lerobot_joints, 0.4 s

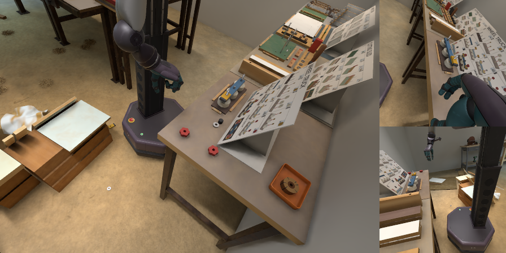R joints 50 66 0 91 -139 -52 23, 376 -234 952, 1 0 -100, 30 95 0, 47, tips 15 16 124, 23 78 126, 6 77 125, -10 40 66, -21 39 59. Torso joints 927. Base. Camera 790 -553 1412, -39 49 -78, 62 77 17
{"j1.pos": 49.5, "j2.pos": 66.2, "j3.pos": -0.3, "j4.pos": 91.5, "j5.pos": -138.8, "j6.pos": -52.0, "j7.pos": 23.3, "grip.pos": 48, "thumb_x.pos": 15.2, "thumb_y.pos": 16.2, "thumb_z.pos": 124.4, "index_x.pos": 23.4, "index_y.pos": 78.0, "index_z.pos": 125.5, "middle_x.pos": 6.0, "middle_y.pos": 77.5, "middle_z.pos": 125.4, "ring_x.pos": -9.8, "ring_y.pos": 39.9, "ring_z.pos": 65.8, "little_x.pos": -21.0, "little_y.pos": 38.6, "little_z.pos": 59.2, "t1.pos": 927.0, "forward.pos": 0.0, "left.pos": 0.0, "turn_left.pos": 0.0}

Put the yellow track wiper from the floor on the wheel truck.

{"j1.pos": 51.3, "j2.pos": 66.3, "j3.pos": -14.1, "j4.pos": 89.2, "j5.pos": -146.9, "j6.pos": -65.2, "j7.pos": 3.9, "grip.pos": 49, "thumb_x.pos": 15.3, "thumb_y.pos": 16.3, "thumb_z.pos": 124.4, "index_x.pos": 23.4, "index_y.pos": 78.2, "index_z.pos": 125.6, "middle_x.pos": 6.0, "middle_y.pos": 77.4, "middle_z.pos": 125.4, "ring_x.pos": -9.8, "ring_y.pos": 39.9, "ring_z.pos": 66.0, "little_x.pos": -21.6, "little_y.pos": 38.8, "little_z.pos": 58.4, "t1.pos": 927.1, "forward.pos": 0.2, "left.pos": 0.0, "turn_left.pos": 0.0}
